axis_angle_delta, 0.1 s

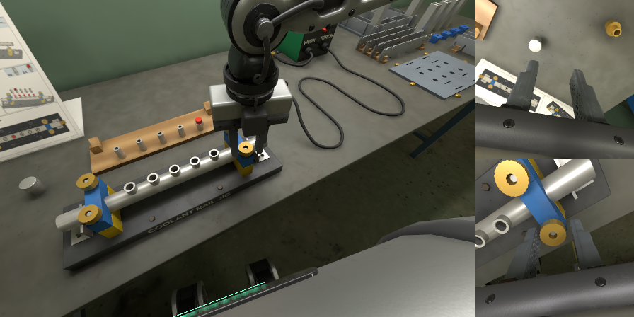R 326 -107 109, 0 0 -100, -14 -99 0, 36. L 362 332 216, 8 6 -99, -56 83 0, 37. Base. Head -17 54. Camera 110 -22 387, 57 -18 -80, -30 -95 0

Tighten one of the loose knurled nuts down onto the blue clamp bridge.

right position: 0.0 0.0 0.0; rotation: 0.00 0.00 1.00 28.0
left position: 0.0 0.0 0.0; rotation: 0.57 0.65 -0.51 0.2
base: 0.0 0.0 0.0
head: -0.1 0.0
